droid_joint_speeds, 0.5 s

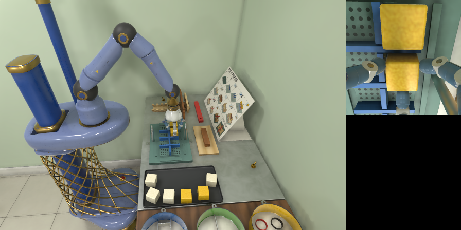R joints 4 37 0 115 0 27 26, 479 -27 65, 2 0 -100, 87 -49 2, 45, tips 0 -33 146, 26 15 146, -26 14 146. Torso joints 575. Base. Camera 420 -879 817, 5 80 -60, 100 -8 -2

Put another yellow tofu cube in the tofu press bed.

[0.00, 0.00, 0.00, 0.00, 0.00, 0.00, 0.00, 0.61, 0.000, -0.013, 0.001, 0.017, 0.009, 0.002, -0.015, 0.008, 0.002, 0.000, 0.000, 0.000, 0.000]
